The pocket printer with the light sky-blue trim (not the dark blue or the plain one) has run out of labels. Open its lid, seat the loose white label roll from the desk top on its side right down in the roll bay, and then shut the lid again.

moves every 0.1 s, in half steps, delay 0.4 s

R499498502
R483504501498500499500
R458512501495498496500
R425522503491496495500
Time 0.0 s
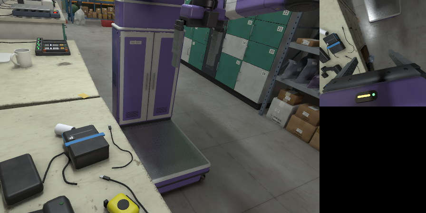C529 R531544397500600500590500543110e610487427

R400528503487494494500
R386534503486494491500
R382536502486496491500e376488449
R382536502485496493500e373492459
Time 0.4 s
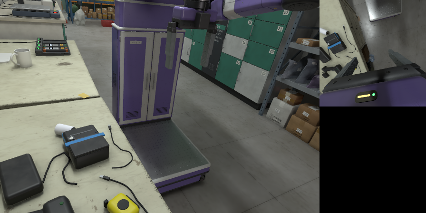C529 R524546397502600497590500544110e606487424

R383534504485494493500e368500468
R383534504485494493500e363508477
R381536504485494493500e359514486
R384542500485494493500e360520497
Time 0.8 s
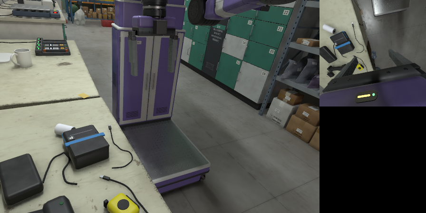C529 R496555397509599486588498548110e575484411

R389550498485496493500
R401562493485496493500
R418572486483494493500
R437582480483494493500e407552520
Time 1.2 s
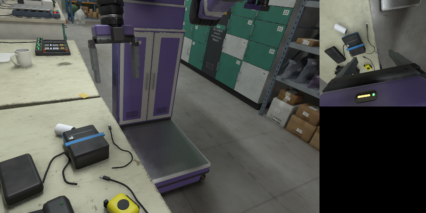C529 R473563398515596478585498552110e551486408

R453588476485496493500e424554522
R469578477489496494500e444556518
R485562482492498498500e465542512
R495536488494498498500e483524507
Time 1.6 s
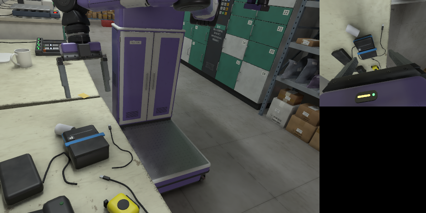C529 R453578396523592468583499556110e523496411

R499512496
hold
R502496501
hold
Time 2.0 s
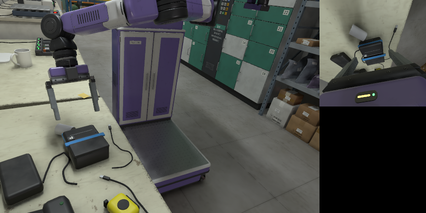C529 R446594392528588462581500558110e509506415

hold
hold
R503494503
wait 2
R503500499
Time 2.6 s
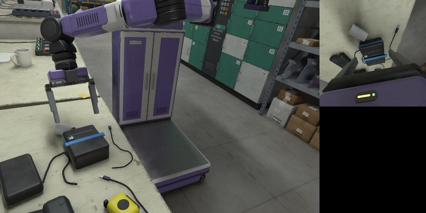C529 R446595391528588462581500559110e508508415

R508518488493500496500
R516536478487500489500
R519544475485500489500
R519544473484500491500e484528510
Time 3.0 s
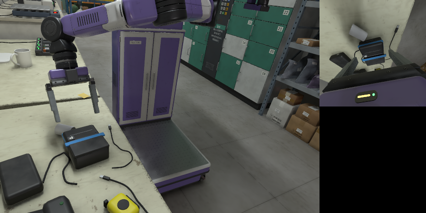C529 R446594392528588462581500559110e508508415

R518540476487500494500e487520508
R517534480493500496500e497524503
R514526482e507522498
R514516483e508510496
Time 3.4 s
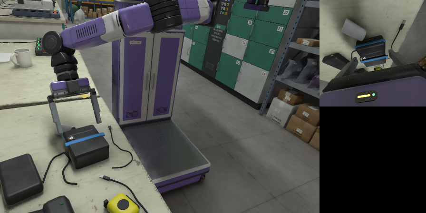C529 R450603386534582454581500559110e506513417

R510498489
R506482494
R505476497
R505472497
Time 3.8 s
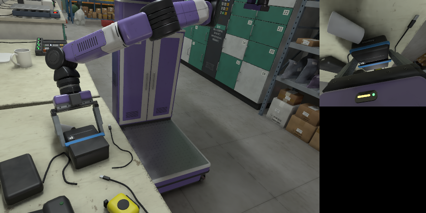C529 R453610382536579450581500559110e504518418

R504462495
R506452494502500501500
R511452487508500507500
R517456480515500511500e549464478
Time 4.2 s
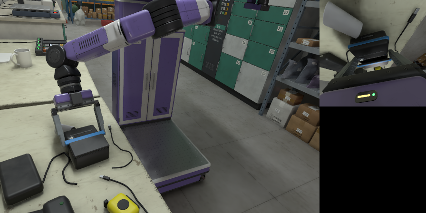C529 R454608380536579450581500559110e506516416

R521460475520500515500e558464477
R524466470524500518500
R528474465525500519500
R528482465524500518500
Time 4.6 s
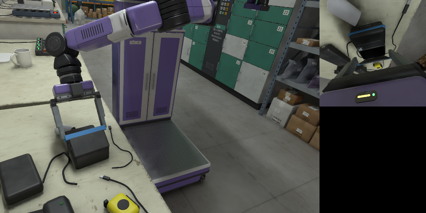C529 R456598377533582454581500559110e511511414

R525490468520500515500
R521496475515500511500
R511500487508500507500
R503498497
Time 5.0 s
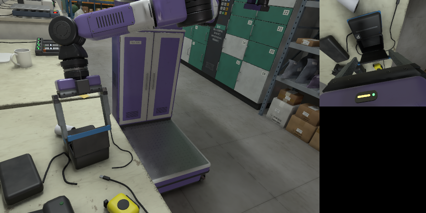C529 R461592370522593470581500559110e525506409

hold
hold
R483490526e484486503
R462484551500504500489
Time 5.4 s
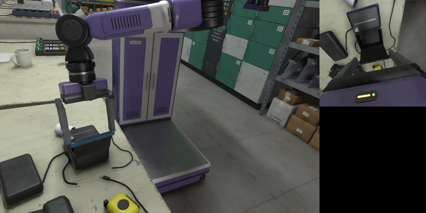C529 R464592366515597479581500559110e533507406

R444492570502526501500
R434506580503548499478
R428514586503560499500e468502509
R427520583504564501488e468506509
R427524582506564502500e465512510
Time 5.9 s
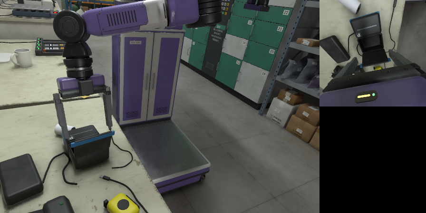C529 R460590371514597479582500558110e531505407

R430528578504562501500
R445528558502550501500
R465530537502536501500
R482518517502518501500
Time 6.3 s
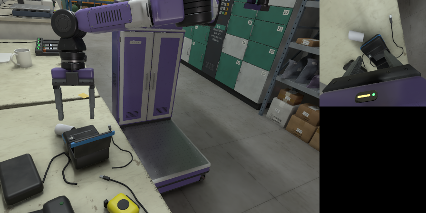C529 R445593389505597477598499519076e524506409

hold
hold
hold
R501518498501496503500
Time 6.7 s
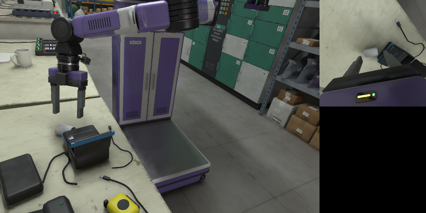C529 R433601402497598479598499480076e517511411

R498540493501492503500e495524503
R499546491e488526505
R499540491e492526504
R500532494e497524503
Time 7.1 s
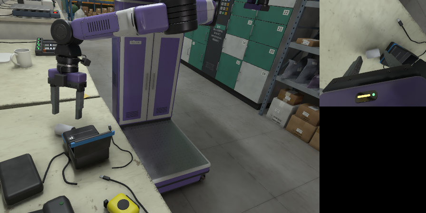C529 R432602403496598479598500478076e517512411

R499522496e497516503
R501512498e497506501
hold
hold
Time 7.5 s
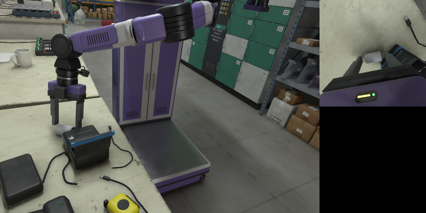C529 R432612400496598480598500482076e516518412

R502496501500500500478
hold
hold
hold
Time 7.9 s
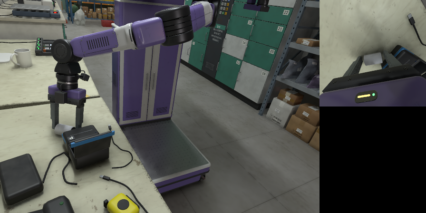C529 R431615400496598480598500481076e515520412

hold
hold
R502470507500500500495
R503442511500498500500
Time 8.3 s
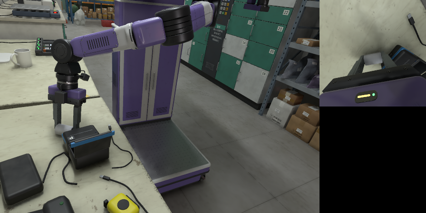C529 R432615400496598480598500481058e515520412

R503420509504486501500
R508414502508472502500
R530436478512458502500
R554464450514450502500
R568486434514448502500
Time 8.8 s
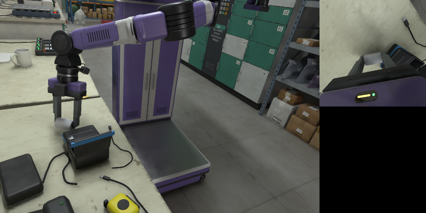C529 R432607401496598480599501483058e516517412

R573498429512448502500
R571502430512450502500e546494488
R565506435512454502500e539492491
R551510447508464502500e533508494
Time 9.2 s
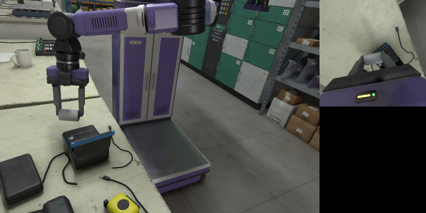C529 R440595394499599488599503517058e523512409

R537514464506474502500e520512496
R519506481502486501500e507506498
R506502496
hold
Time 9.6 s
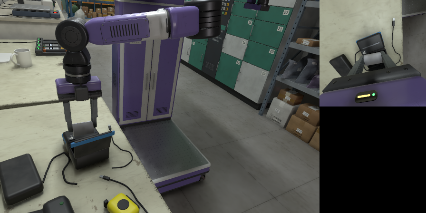C529 R455597379501600498586500551058e533513406

R501494503500500500500
R501498503
R499514502
R499532502
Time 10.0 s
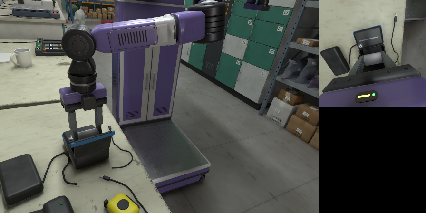C529 R458599375500600500581500559058e536515406

R499540502
R500540500
R502532501
R501524503
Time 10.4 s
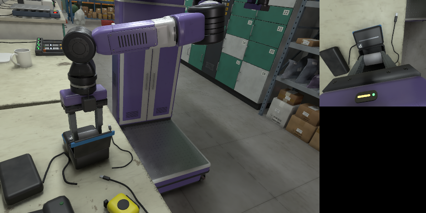C529 R458601375500600500581500559058e536516406

R502518501e496506501
R500514500
R500506500
R501500503500500500510
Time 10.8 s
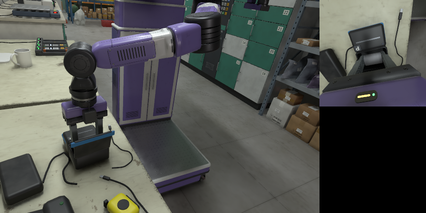C529 R458610375500600500581500559058e535521406

R501498503500500500504
hold
R500496500
hold
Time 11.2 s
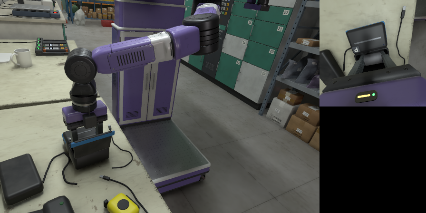C529 R458613375500600500581500559058e534523407

hold
hold
hold
R501472503
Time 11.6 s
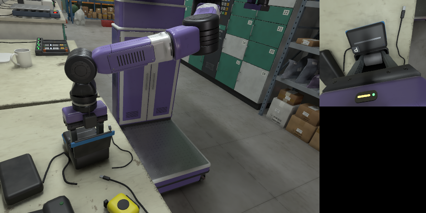C529 R458613375500600500581500559062e534523407

R502446501
R507428492
R513420485e512452495
R520410477
R526410466
R543434447
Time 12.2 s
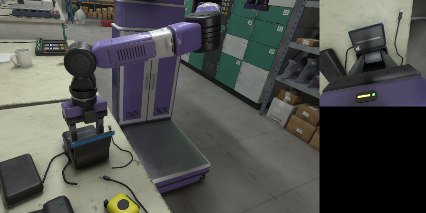C529 R458607375500600500581500559062e535520406

R551466433
R543506445e508506501
R525532468e502514501
R502530501
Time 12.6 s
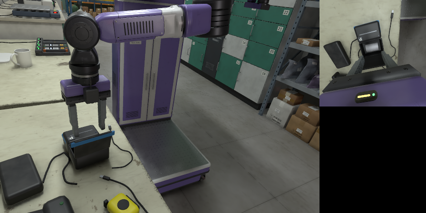C529 R462589369500600500581500559062e539510405

R481518527
R469510545
R466502548
R466508548
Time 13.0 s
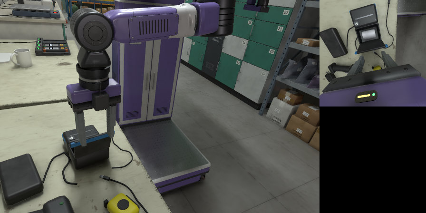C529 R471589358500600501581500559062e541511405

R469520545e489506503
R473532539e487510502
R477540532
R487536521
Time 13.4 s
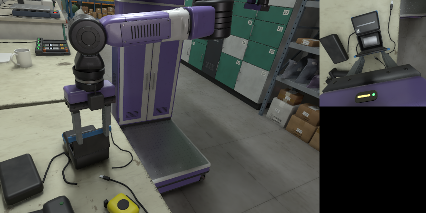C529 R465592365500600500581500559062e540512405

R492526512
R498522508
R499518504499500502500
hold
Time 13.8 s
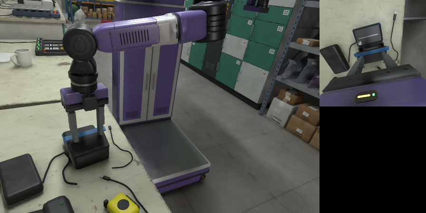C529 R459599374500600500581500559062e536515406

hold
R499484504500500500506
R496460507500500500515
R492434510
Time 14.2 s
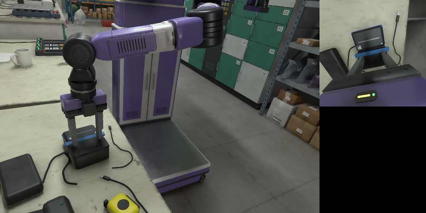C529 R458604376500600500581500559062e536518406

R494420513500500500510
R494416513e504452501
R492420512500500500504e497450503
R492434510e499464504
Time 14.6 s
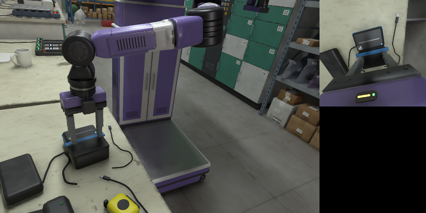C529 R457601376500600500581500559076e536517406

R495454509e499476504
R499474504
hold
hold
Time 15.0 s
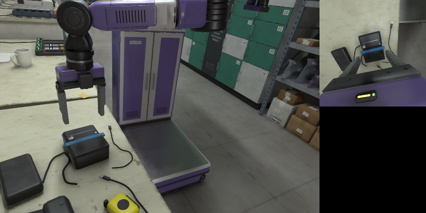C529 R456584379500600500581500559090e536507406

hold
hold
hold
hold
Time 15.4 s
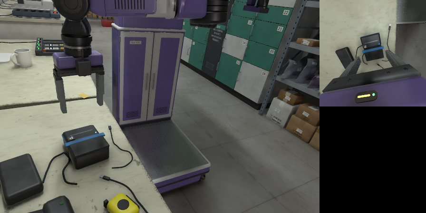C529 R455578379500600500581500559090e536503406

hold
hold
hold
hold
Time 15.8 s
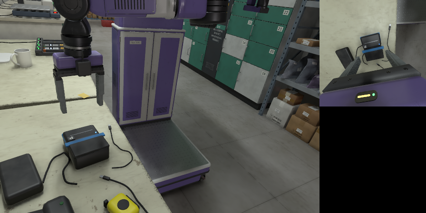C529 R455578379500600500581500559090e536504406

hold
hold
hold
hold
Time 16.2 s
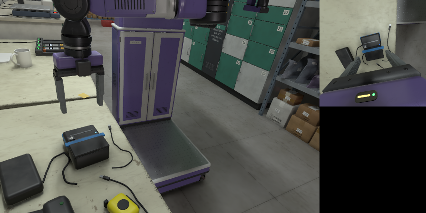C529 R455578379500600500581500559090e536504406

done
